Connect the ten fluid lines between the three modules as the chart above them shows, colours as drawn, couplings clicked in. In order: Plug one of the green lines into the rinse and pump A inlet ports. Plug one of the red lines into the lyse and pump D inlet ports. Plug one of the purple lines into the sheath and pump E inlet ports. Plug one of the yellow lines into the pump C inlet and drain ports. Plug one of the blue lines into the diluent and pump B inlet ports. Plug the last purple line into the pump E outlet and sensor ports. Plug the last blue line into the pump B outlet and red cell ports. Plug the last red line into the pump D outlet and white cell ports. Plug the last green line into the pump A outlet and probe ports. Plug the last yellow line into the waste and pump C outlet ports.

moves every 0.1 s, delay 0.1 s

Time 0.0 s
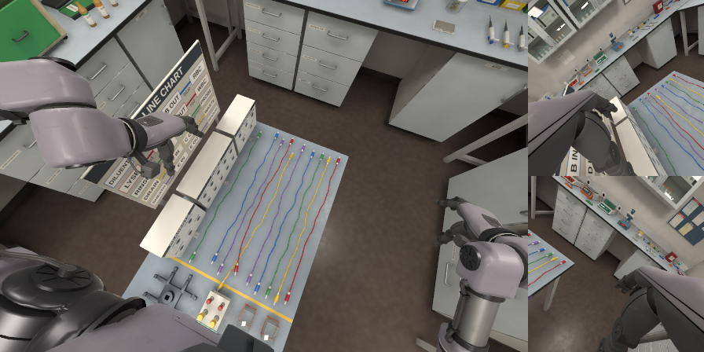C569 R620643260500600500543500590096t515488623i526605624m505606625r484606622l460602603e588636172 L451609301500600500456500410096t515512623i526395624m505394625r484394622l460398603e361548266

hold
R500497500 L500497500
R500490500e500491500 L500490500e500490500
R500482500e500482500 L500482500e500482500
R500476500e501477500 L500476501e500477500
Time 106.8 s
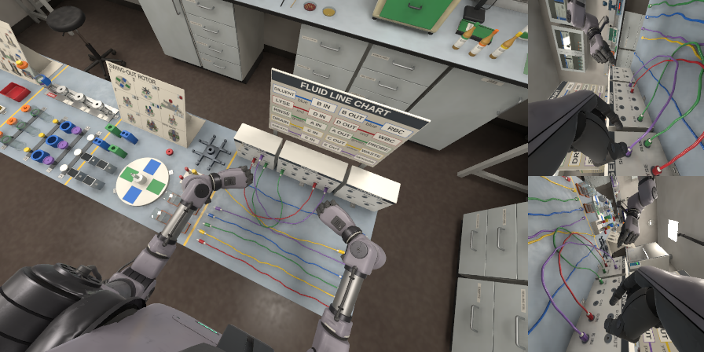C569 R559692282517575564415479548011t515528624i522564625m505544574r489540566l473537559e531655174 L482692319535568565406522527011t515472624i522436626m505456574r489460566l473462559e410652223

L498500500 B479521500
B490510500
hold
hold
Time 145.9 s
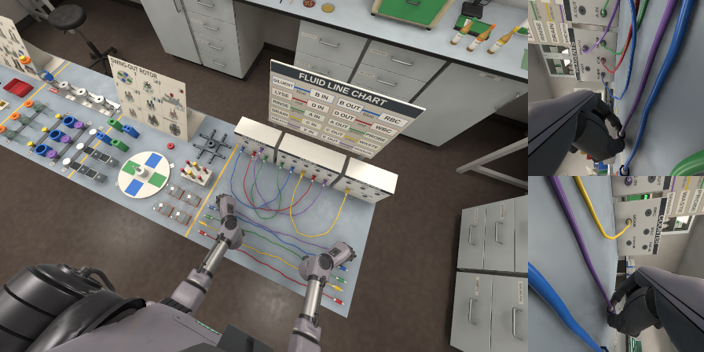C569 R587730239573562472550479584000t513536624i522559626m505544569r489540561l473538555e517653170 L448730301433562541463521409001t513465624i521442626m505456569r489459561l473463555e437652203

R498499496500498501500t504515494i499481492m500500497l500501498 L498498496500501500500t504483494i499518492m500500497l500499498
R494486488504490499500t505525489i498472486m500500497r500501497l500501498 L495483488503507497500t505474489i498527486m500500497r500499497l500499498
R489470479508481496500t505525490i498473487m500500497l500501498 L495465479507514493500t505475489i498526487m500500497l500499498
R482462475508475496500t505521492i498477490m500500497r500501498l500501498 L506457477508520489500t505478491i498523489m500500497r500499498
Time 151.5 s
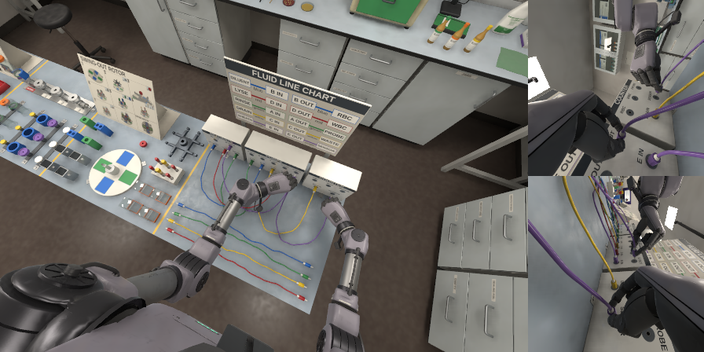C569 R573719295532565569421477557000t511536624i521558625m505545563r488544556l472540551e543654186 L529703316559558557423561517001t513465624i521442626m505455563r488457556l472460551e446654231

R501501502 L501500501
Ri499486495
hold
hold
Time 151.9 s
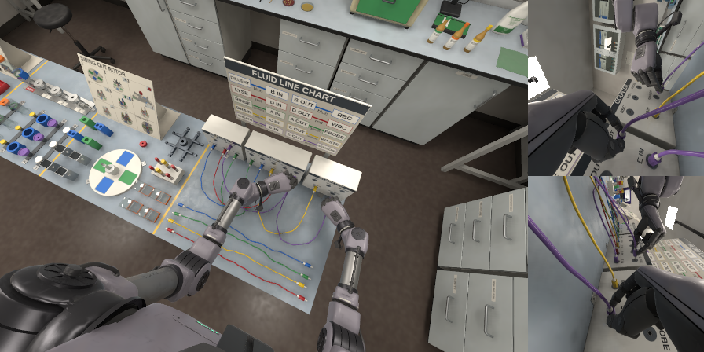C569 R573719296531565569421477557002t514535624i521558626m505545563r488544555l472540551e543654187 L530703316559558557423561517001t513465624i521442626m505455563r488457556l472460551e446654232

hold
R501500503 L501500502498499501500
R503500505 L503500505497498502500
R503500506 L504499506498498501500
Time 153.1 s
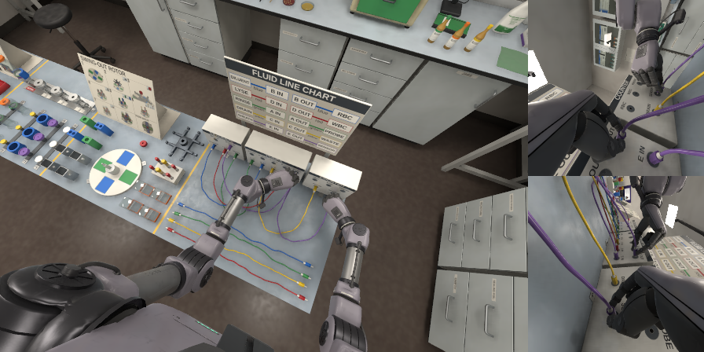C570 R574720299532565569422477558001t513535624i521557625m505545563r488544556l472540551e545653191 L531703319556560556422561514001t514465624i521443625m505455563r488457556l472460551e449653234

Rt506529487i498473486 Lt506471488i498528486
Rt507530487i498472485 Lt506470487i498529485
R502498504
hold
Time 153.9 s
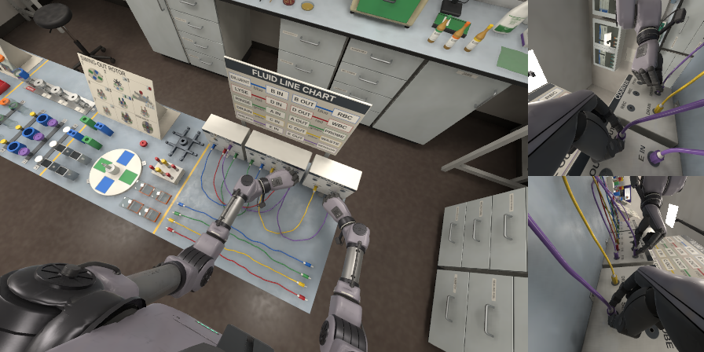C570 R575720299532565569422477558000t512536624i521557625m505545563r488544556l472540551e545653192 L531703320556560556422561513000t512465624i521444625m505455563r488457556l472460551e449653235

R502497509 L503497508
R503496511t509530486 L504496509t509470486
R504495512 L505496511
R504495513 L506495512
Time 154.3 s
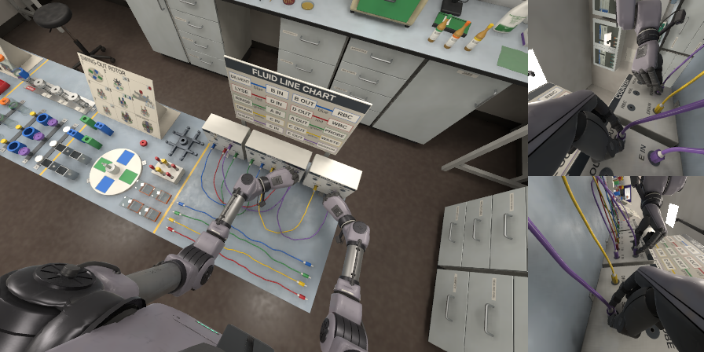C570 R575720300532565569422478558000t512536624i521557625m505545563r488544556l472540551e545653193 L532703320556561556422561513000t512465624i521444625m505455563r488457556l472460551e449653236

R505494514 L506494513
hold
L505496511
hold
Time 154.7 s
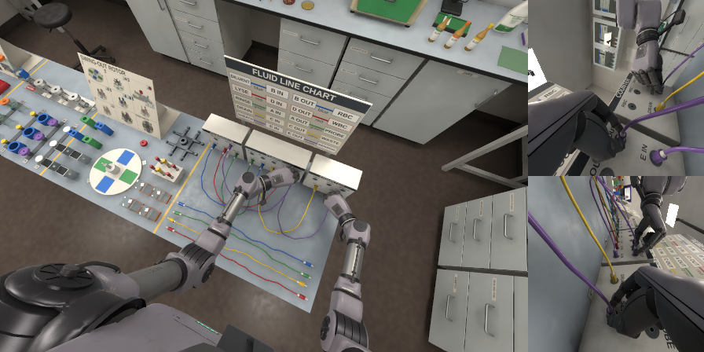C570 R575719301532566568422478558001t513535624i521557625m505545563r488544556l472540551e546653194 L532703321556561556421560513001t513465624i521444625m505455563r488457556l472460551e450653237

hold
R503497506501500500500t506527489i498474487 L503497506501500500500t507473489i498525487
R502499502500500500500t503513496i499488495 L501499502500500500500t503487496i499512495
R500498499t500499500i500499500 L500499499t500501500i500501500
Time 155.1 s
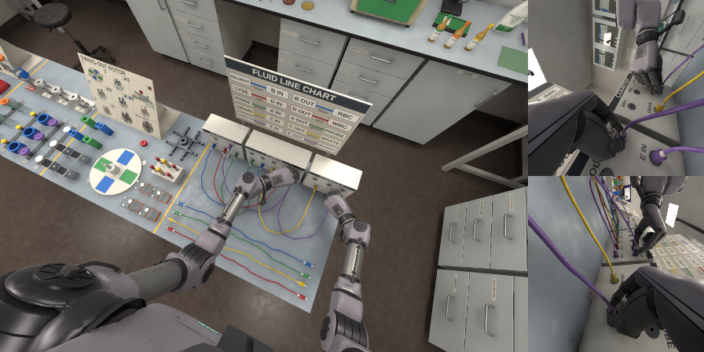C570 R575719301532566568422478558001t513535624i521557625m505545563r488544556l472540551e546653193 L532703321556561556421560513001t513465624i521444625m505455563r488457556l472460551e450653236

R498495495i500501500 L497497496i500499500
R495488487t500499500 L492492491
R491481478t500499500 L487488485t501500500i500499500
R489475473t500497500i500503500m500499503r500499502l500499502 L485488480t501502500i501496500m500501503r500501502l500501502
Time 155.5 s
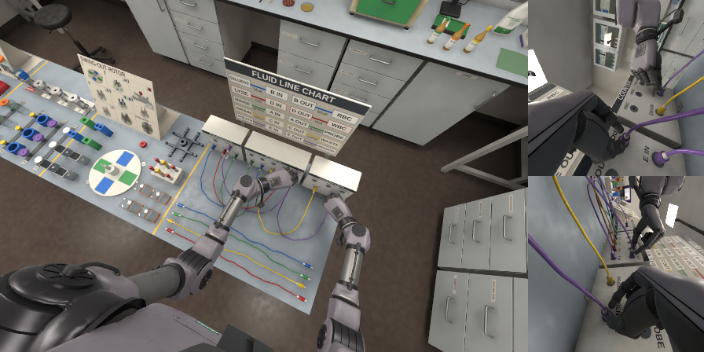C569 R573715295532566568422478558002t513534624i521558625m505545563r488544556l472540551e541654186 L529700318556561556421560513003t513467624i521443626m505455563r488457556l472460551e447654230

R490469473t501494500i500506500m500499507r500499505l500499504 L485488478t501506500i501493500m500501507r500502506l501502505
R492464472t502495500m500498507r500499505l500499504 L484488474t501505500m500502507r500503507l501502506
R492465471m500499507r500499505l500499505 L483489472m500501507r500502506l500502505
R493469475m500500505r500499504l500499504 L485490476m500500505r500500505l500501504
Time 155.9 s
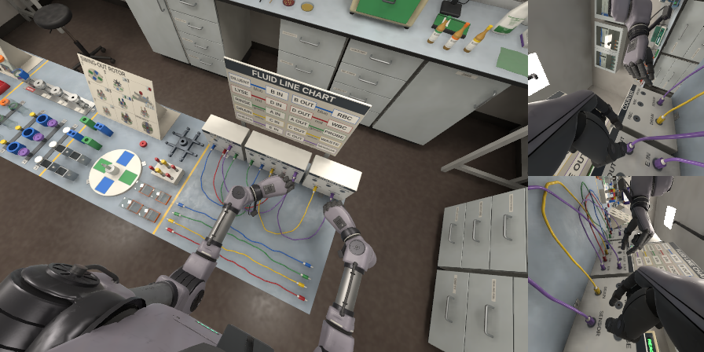C569 R570702285532566568422478558009t514529624i522564625m505543569r488542561l473539555e536655174 L523696309556561556421560513010t514472624i522436626m505457569r489460562l473462556e444654220

R494476481r500498504l500499504 L488493481m500499504
R497483489m500501502r500498503 L492495488r500500502
R498490493r500499502 L496497492
R499495497
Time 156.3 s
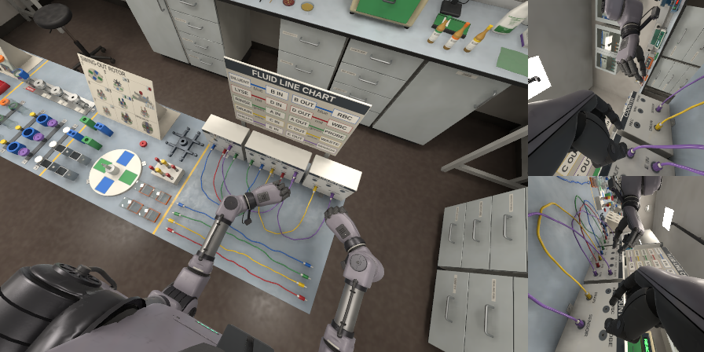C569 R567693278532566568422478558010t515528624i522564625m505544574r489540565l473538559e532654164 L518693301556561556421560513011t515472624i522436626m505456574r489460566l473463559e440653210

hold
L499500500
hold
B499501500
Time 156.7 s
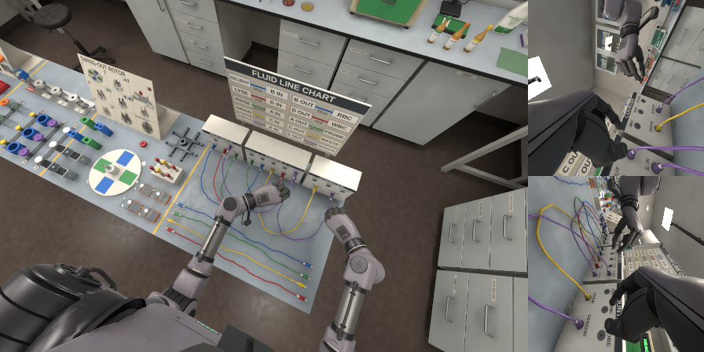C569 R567692277532566568422478558011t515528624i522564625m505544574r489540566l473538559e531654163 L518692301556561556421560513011t515472624i522436626m505456574r489460566l473463559e439653209

B494505500
B485513500
B475522500
B465530500
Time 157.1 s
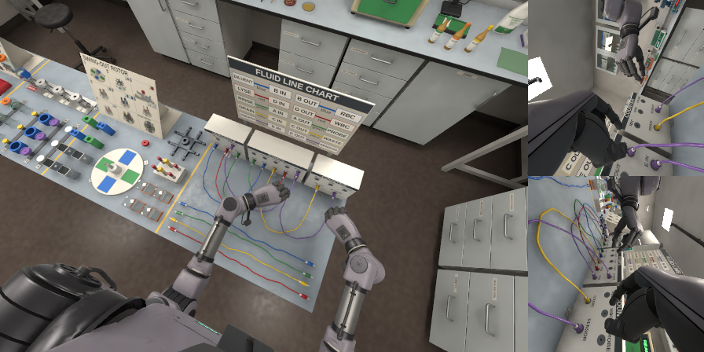C569 R567692278532566568422478558011t515528624i522564625m505544574r489540566l473538559e533654164 L518692301556561556422561513011t515472624i522436626m505456574r489460566l473463559e441653210

B457536500
B453539500
B452541500
B452540500
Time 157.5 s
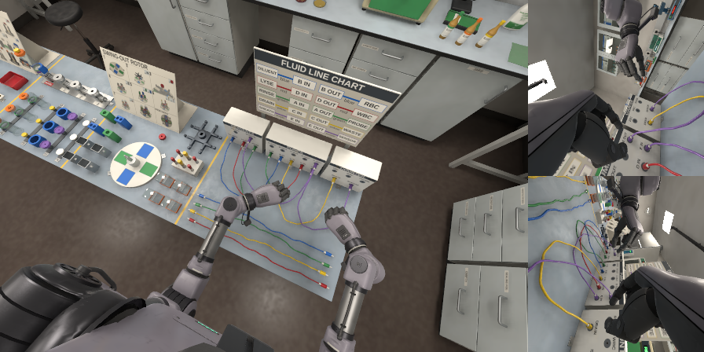C569 R567692278532566568422478558011t515528624i522564625m505544574r489540566l473538559e535654165 L518692301556561556421561513011t515472624i522436626m505456574r489460566l473463559e442653210

B457537500
B462532500
B471525500
L502500501 B480516500
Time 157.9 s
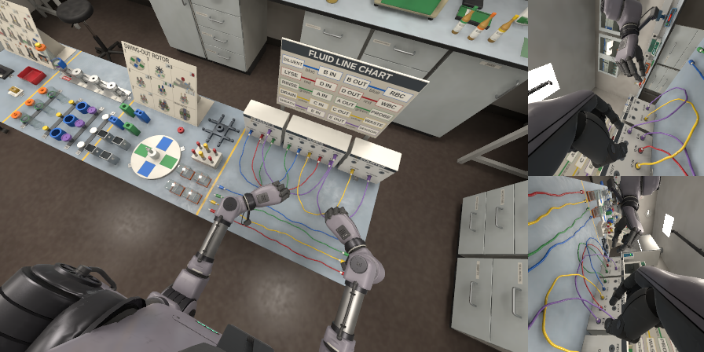C569 R567692277532566568422477558011t515528624i522564625m505544574r489540566l473538559e534654164 L517692301556561556421560513011t515472624i522436626m505456574r489460566l473463559e441653210

hold
hold
hold
hold
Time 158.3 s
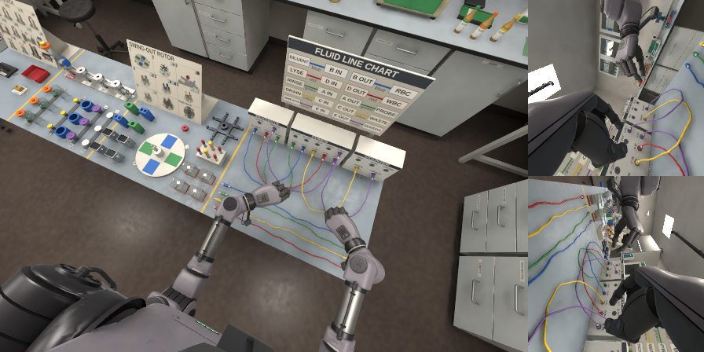C569 R567692278532566568422478558011t515528624i522564625m505544574r489540566l473538559e531654163 L518693301556561556422561513011t515472624i522436626m505456574r489460566l473463559e439653209

hold
hold
R513511489501504498500 L477508506503498505500i500501500
R524521478503509496500t500502500i500498500 L455515511506494509500t501499500i500502499
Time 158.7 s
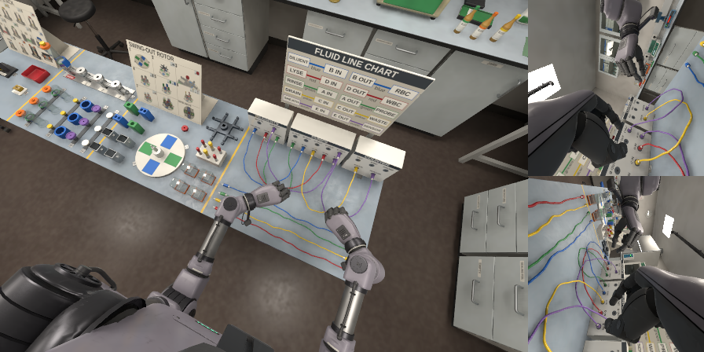C569 R568692277532565568422477558011t515528624i522564625m505544574r489540566l473538559e531654163 L517693301556561556421560513011t515472624i522436626m505456574r489460566l473463559e439653209

R523523475507515497500t501507499i500493498m500500498r500500498l500500499 L451516510505485507500t501494499i500507498m500500499r500500499l500499499
R518518481511521499500t500500501i500499500m500500501r500500501l500499500 L462513508503477501500t500499500i500500501m500500501r500500501l500500501
R515515485512525500500t500499501i500502501m500500501r500500501 L468511507503472499500t500497500i500503500m500500499r500499500l500499500
R512514488510526501500r500500501l500500501 L469511507502471500500t500502501i501496501m500500501r500500501l500500501
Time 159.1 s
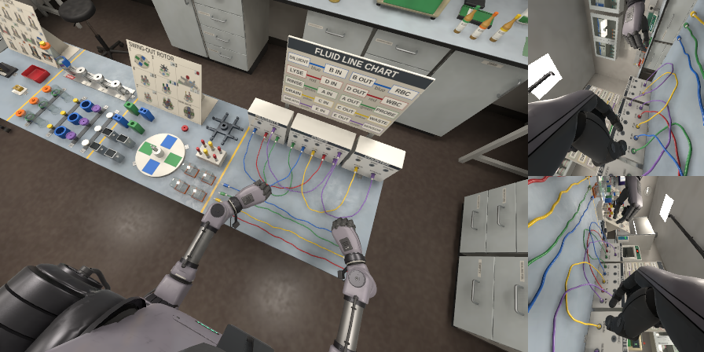C569 R577701268550557565437472573006t515531624i522561625m505544574r489540566l473537559e533652154 L498699306536561571416554497007t515469624i522439625m505456574r489460566l473462559e428652206

R511513490508527502500t500499500 L471510508501470500500i500498500
R510513491506528503500 L472510508500470500500
R509513491504528503500e479501510 L472511508498470502500
R509513493502528503500e478501516 L473513509497471503500
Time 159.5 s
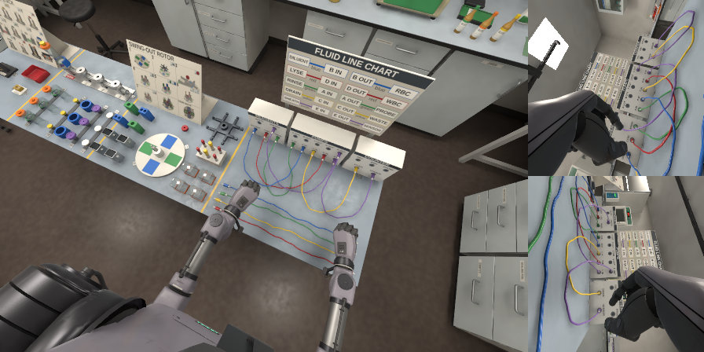C569 R583707263573553544474461589009t515529625i522564626m505544575r489540566l473538560e523651154 L482704311499561580426553459009t515471624i522437626m505456575r489460566l473462559e429650198

R511513493501528503500 L474514509496471504500
R510513495499527503500 L473514510495471505500
R509514495497526504500 L473516510494472507500
R509514496495525504500 L474517511493473508500
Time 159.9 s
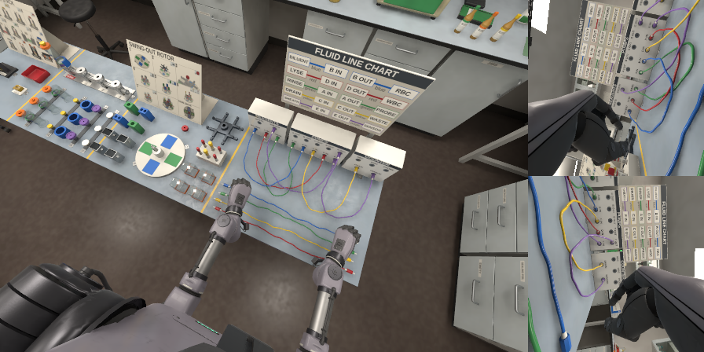C569 R588712259581556517507461592009t515529624i522564626m505544575r489540566l473538560e518652161 L471709314469564570443546432009t515471624i522437626m505456575r489460566l473462559e435651199

R509514496493524505500 L475518511491474509500
R509514496491523505500 L476519511489476510500
R508513497491520504500 L480517509490480510500
R506510499492515504500 L485513508491485508500
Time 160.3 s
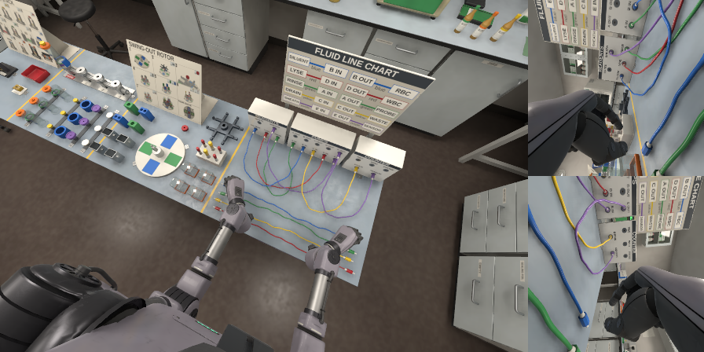C569 R591718255577561484541472587009t515529624i522564626m505544575r489540566l473538560e519653172 L459717318439565546465530411009t515471624i522437626m505456575r489460566l473462560e441653209

R505506498494510503500 L490509505493490506500
R504503499496506502500 L494505503496494504500
L497503500498497502500
R500501500
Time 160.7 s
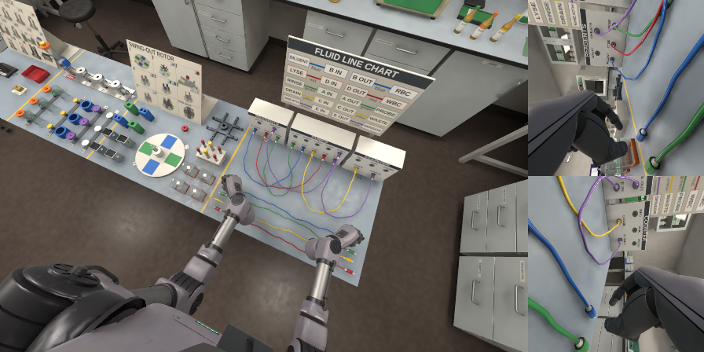C569 R593721254572563469553480582009t515529624i522564626m505544575r489540566l473538560e522654179 L454721319429562532475520405009t515471624i522437626m505456575r489460566l473462560e443654218

hold
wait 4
R501500500 L501500500
hold
hold
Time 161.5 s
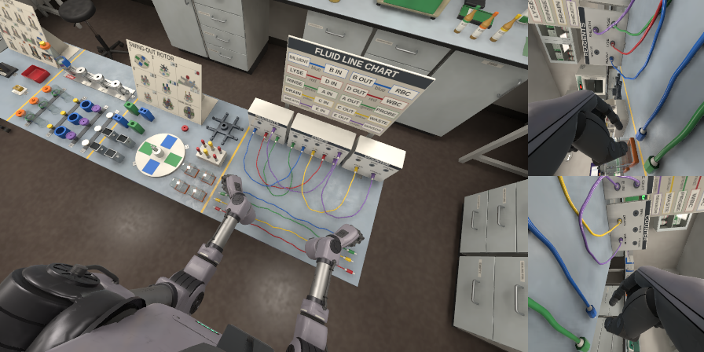C569 R593721254572563469553480582009t515529624i522564626m505544575r489540566l473538560e522654179 L455721319429562532475520405009t515471624i522437626m505456575r489460566l473462560e444654219

hold
R501510501 L501511501
R502519501500501500500 L502520501
R502520501 L502520501
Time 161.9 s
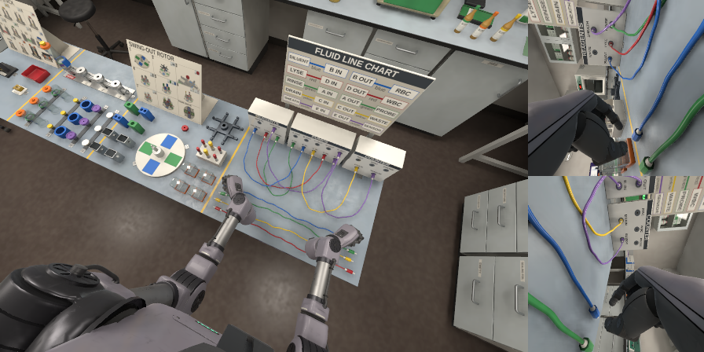C569 R594725254571563469553480582009t515529624i522564626m505544575r489540566l473538560e523654182 L455725320429562532475520405009t515471624i522437626m505456575r489460566l473462560e445654221

R501515501 L501515500
R500512500 L500511500
R500508500 L500508500
hold
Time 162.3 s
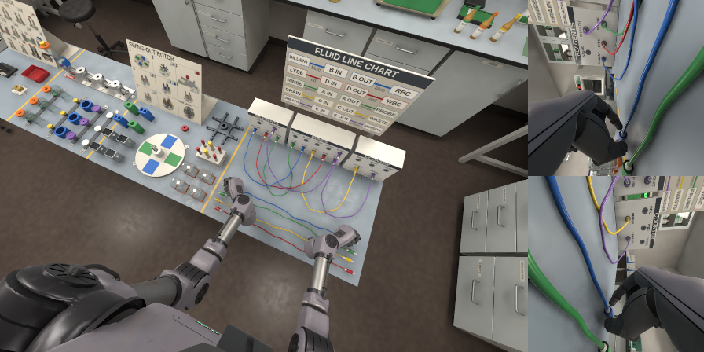C569 R594730255571563469554480582009t515529624i522564626m505544575r489540566l473538560e525654185 L455730320429562532475520405009t515471624i522437626m505456575r489460566l473462560e446654224

R499502499 L500502500
hold
Rt501503500i499495499 Lt502496500i500503500
Rt501505500i499493499 Lt502495500i499505500
hold
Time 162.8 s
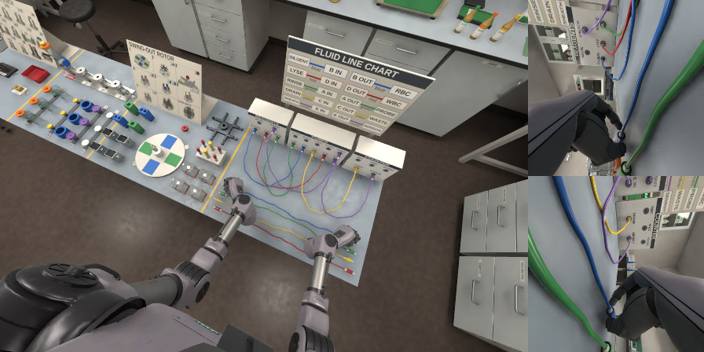C569 R594730255571562468554480582007t513531624i522562626m505544575r489540566l473538560e525654186 L455730320428562532476520405008t513470624i522437626m505456575r489460566l473462560e447654225

Rt501505500i499495500 L499502499t501495500i499506500
Rt501502499i500498499 Lt501496500i499507499
Rt502507498i500493497m500500498r500500498l500500498 Lt501499500i500504499
Rt502512496i499488495m500500497r500500497 Lt501493498i499509497m500500498r500500498l500500499
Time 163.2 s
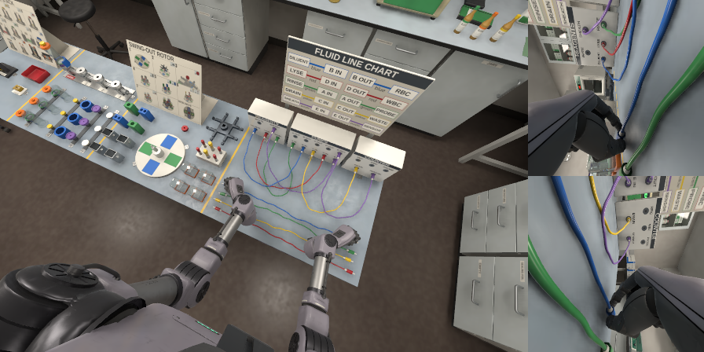C569 R594730255571563469554480582003t514533624i522559626m505544574r489540566l473538560e525654186 L456730320429562532475521405003t514466625i522440627m505456575r489460566l473462560e447654225

Rt502513496i499486495l500500497 Lt502488496i499514494m500500497r500500497l500500497
Rt502513496i499486495m500500497r500500497 Lt502486495i499516493
Rm500500497r500500497l500500498 Lt502486495i498517493m500500497r500500497
Rm500500497l500500498 Lm500500497r500500497l500500498
